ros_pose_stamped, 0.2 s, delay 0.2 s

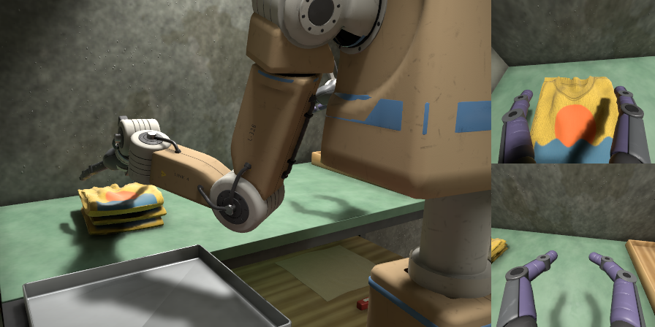R 514 -16 1038, 87 21 -44, 23 -97 0, 50, tips 0 -33 146, 0 33 146. L 559 441 907, 86 8 -50, 9 -100 0, 126, tips 0 75 146, 0 -74 146. Base. Camera -462 561 1175, 89 -39 -24, -39 -92 1
right_pose: {position: {x: 0.5135, y: -0.0156, z: 1.0382}, orientation: {x: -0.842, y: -0.099, z: -0.527, w: 0.062}}
right_gripper: {position: 0.0501}
right_thumb: {thumb_x: 0.0000, thumb_y: -0.0334, thumb_z: 0.1459}
right_index: {index_x: 0.0000, index_y: 0.0333, index_z: 0.1462}
left_pose: {position: {x: 0.5585, y: 0.4413, z: 0.9073}, orientation: {x: -0.866, y: -0.039, z: -0.498, w: 0.024}}
left_gripper: {position: 0.1261}
left_thumb: {thumb_x: 0.0000, thumb_y: 0.0748, thumb_z: 0.1464}
left_index: {index_x: 0.0000, index_y: -0.0742, index_z: 0.1465}
base: {forward: 0.0000, left: 0.0000, turn_left: 0.000}

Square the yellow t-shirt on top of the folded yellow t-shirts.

right_pose: {position: {x: 0.5136, y: -0.0156, z: 1.0380}, orientation: {x: -0.842, y: -0.099, z: -0.527, w: 0.062}}
right_gripper: {position: 0.0498}
right_thumb: {thumb_x: 0.0000, thumb_y: -0.0335, thumb_z: 0.1459}
right_index: {index_x: 0.0000, index_y: 0.0334, index_z: 0.1461}
left_pose: {position: {x: 0.5363, y: 0.4433, z: 0.9257}, orientation: {x: -0.871, y: -0.040, z: -0.489, w: 0.023}}
left_thumb: {thumb_x: 0.0000, thumb_y: 0.0747, thumb_z: 0.1464}
left_index: {index_x: 0.0000, index_y: -0.0737, index_z: 0.1467}
